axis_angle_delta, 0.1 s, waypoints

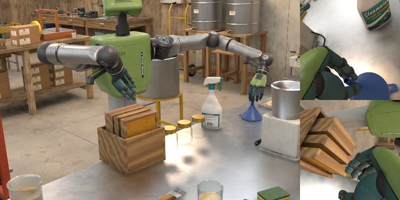R 543 -254 1177, 21 54 -81, -97 19 -13, 33, tips 15 23 124, 21 71 126, 4 71 126, -12 72 122, -28 74 109. L 370 584 962, -12 -8 -99, -50 87 -1, 8, tips 15 -34 125, 21 -55 125, 4 -59 126, -12 -51 121, -28 -52 109. Camera 1857 -992 1626, -81 51 -30, 54 84 -4

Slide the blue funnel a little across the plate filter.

right position: 0.0 0.0 0.0; rotation: -0.70 0.52 0.50 0.5; gripper: 3.4; thumb: 0.0 -0.1 0.0; index: -0.1 0.0 0.0; middle: 0.0 0.0 0.0; ring: 0.0 0.0 0.0; little: 0.0 0.0 0.0
left position: -0.1 -0.5 0.8; rotation: -0.33 0.48 -0.82 0.3; gripper: 0.0; thumb: 0.1 -1.2 -0.3; index: -0.1 0.7 -0.3; middle: 0.0 0.5 -0.2; ring: 0.0 0.0 0.0; little: 0.0 0.0 0.0
